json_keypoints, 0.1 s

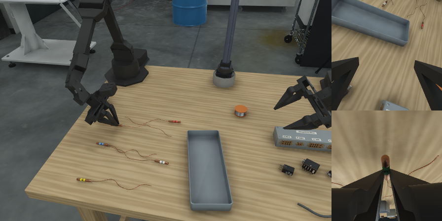R 432 -326 33, -13 59 -80, -98 -18 3, 7. L 407 211 166, 15 -72 -68, -88 -41 24, 66. Camera 1011 88 629, -73 -28 -62, -32 95 -4
{"right": {"points": [447.7, -396.3, 128.9, 445.3, -323.7, 32.5, 418.9, -328.5, 33.3]}, "left": {"points": [389.3, 296.9, 248.3, 369.0, 193.4, 176.7, 444.5, 228.8, 155.8]}}

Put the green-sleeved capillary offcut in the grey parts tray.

{"right": {"points": [445.0, -385.2, 168.1, 445.3, -312.9, 71.6, 421.9, -315.6, 72.4]}, "left": {"points": [389.1, 296.8, 248.5, 368.8, 193.2, 176.9, 444.3, 228.6, 156.0]}}
